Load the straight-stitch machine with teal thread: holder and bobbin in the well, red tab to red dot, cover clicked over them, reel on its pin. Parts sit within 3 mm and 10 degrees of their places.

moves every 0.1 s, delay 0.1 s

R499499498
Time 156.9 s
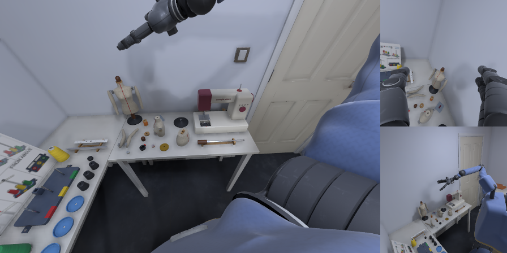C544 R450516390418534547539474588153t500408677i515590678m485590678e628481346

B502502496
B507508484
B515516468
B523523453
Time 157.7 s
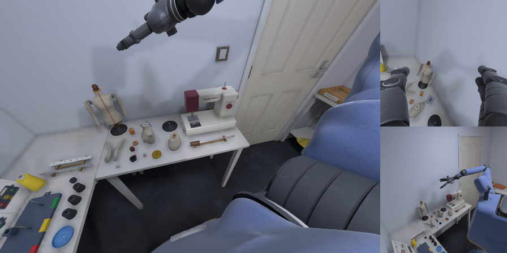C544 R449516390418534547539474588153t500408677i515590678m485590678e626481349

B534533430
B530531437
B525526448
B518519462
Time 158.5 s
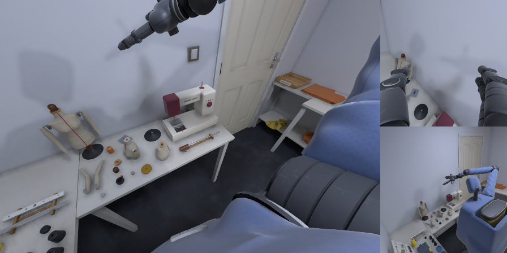C544 R450516390418534547539474588153t500408677i515590678m485590678e629482346

hold
hold
hold
hold
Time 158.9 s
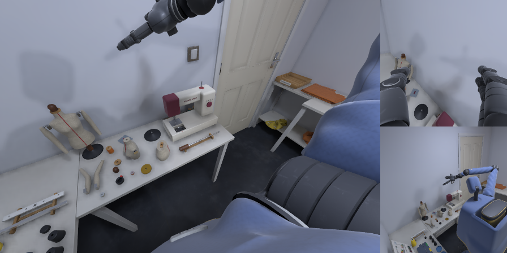C544 R450516390418534547539474588153t500408677i515590678m485590678e628481346

hold
hold
hold
hold
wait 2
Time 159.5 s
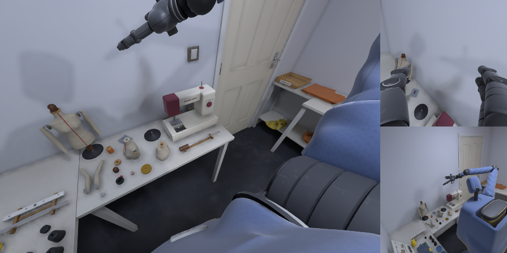C544 R450516390418534547539474588153t500408677i515590678m485590678e628481346

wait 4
R497503495498500499500t500507500i500493500m500493500e500508506
R494509491496501498500t500512500i500488500m500488500e495509511
R491516487494502497500t500511500i500489500m500489500
R488522483492503497500t500509499i500490499m500490499
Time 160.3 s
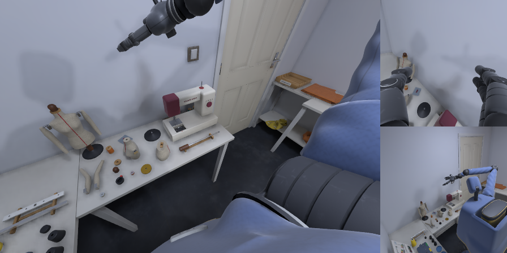C544 R448519388419538546540477589141t500417677i515581679m485581679e626482348

R486526479489504496500t500507499i500489499m500489499
R485530477488504495500t500506500i500489500m500489500e473479505
R484533477487505494500t500506500i500488500m500488500e469477506
R484534478487505494500t500507500i500487500m500487500e466478506
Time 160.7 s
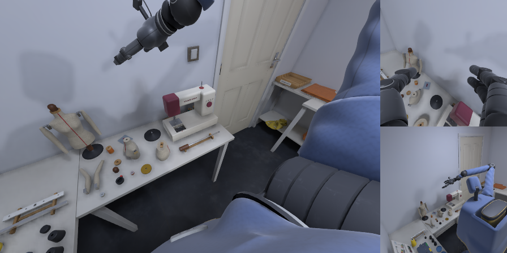C544 R443531380424549543544488589120t500426677i515568678m485568678e616475351

R484534479487505494500t500508500i500488500m500488500
R484533479488506494500t500508500i500488500m500488500
R484533479488506494500t500508500i500488500m500488500e460483507
R484533478488506494500t500509500i500488496m500488496e459484506
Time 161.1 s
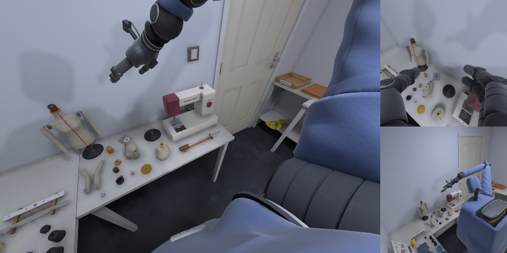C544 R436547371432563539551501586097t500435677i515554678m485554678e600465354

R485534479489507494500t500510500i500488490m500488490e458487507
R485534479489507494500t500510500i500487483m500487483e456490508
R485534479489507494500t500510500i500489486m500489486e456492508
R486534479489507494500t500511493i500491491m500491491e456494508
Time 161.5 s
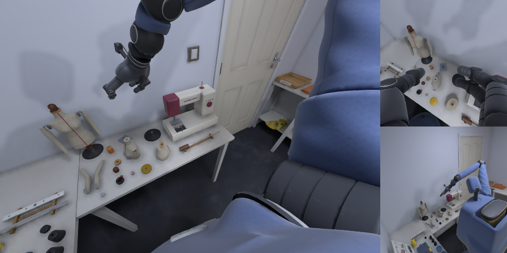C544 R430562363442574534559511580068t500446677i515537665m485537665e581458356

R486535478489508493500t500512488i500497497m500497497
R486535478489508493500t500512484i500497499m500497499
R486535479490508493500t500512487i500498500m500498500
R487535480490508493500t500509497e453504507
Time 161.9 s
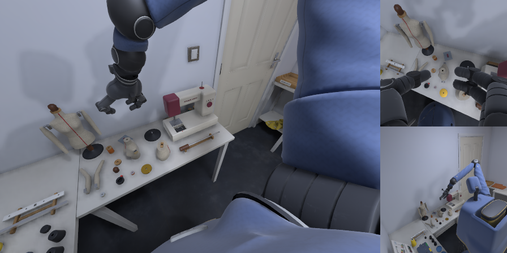C544 R425577354453584527569517570047t500462663i515531660m485531660e560455359

R487535479491509493500t500506503i500492498m500492498
R487535478491509493500t500497502i500499500m500499500
R487535478491509493500t500499497
R488536479491509492500t500501496i500503501m500503501e453514506
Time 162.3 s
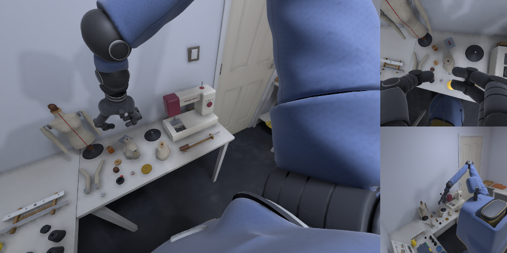C544 R420593346465591520580518558037t500467662i515527659m485527659e539457362

R489536479492509492500e453514504
R488535478492509492500e454517505
R488535478493509492500
R489536479493509492500i500501500m500501500
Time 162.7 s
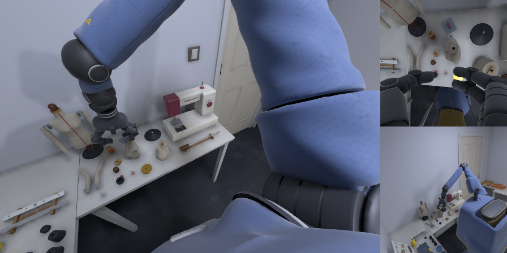C544 R416609337478597512588514544038t500469659i515529660m485529660e519463363

R489536480493510492500
R490537479493510492500e457528504
R490537479494510491500e456528501
R489536480495510492500e458531501
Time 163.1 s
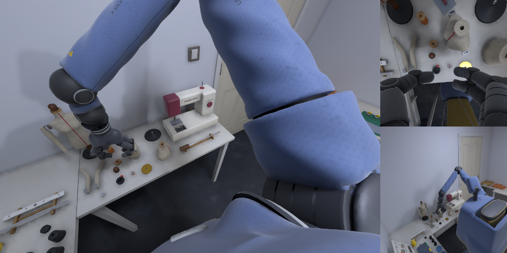C544 R412625329491600505595507530038t500469659i515530660m485530660e500473365

R489537480496510494500e464533503
R491537481497509496500e468533503
R493534483499508498500
R494529486500508500500
